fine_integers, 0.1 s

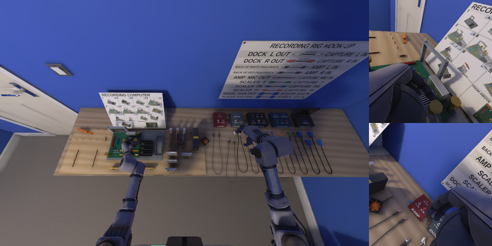R 432 -330 246, 0 0 -100, 96 26 0, 62, tips 15 8 124, 24 85 125, 5 85 125, -11 40 66, -27 38 59. L 460 349 86, 67 -31 -68, -28 -95 16, 9, tips 15 -29 124, 22 -62 125, 5 -45 63, -12 -43 56, -28 -40 51. Base. Head 0 66. Camera 220 0 926, 41 0 -91, 0 -100 0
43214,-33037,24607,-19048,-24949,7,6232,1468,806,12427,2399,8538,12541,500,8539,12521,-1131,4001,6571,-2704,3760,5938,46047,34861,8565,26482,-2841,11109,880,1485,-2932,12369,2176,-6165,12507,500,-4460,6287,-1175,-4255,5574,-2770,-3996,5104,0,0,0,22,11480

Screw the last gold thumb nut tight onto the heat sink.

43211,-33044,24608,-19048,-24950,8,6191,1479,829,12428,2419,8544,12541,500,8521,12519,-1134,4000,6580,-2711,3773,5933,45946,34862,8763,26491,-2834,11096,0,1964,-5473,11446,1989,-3914,11531,500,-4464,6282,-1164,-4259,5566,-2749,-4004,5098,2,14,-1,24,11480
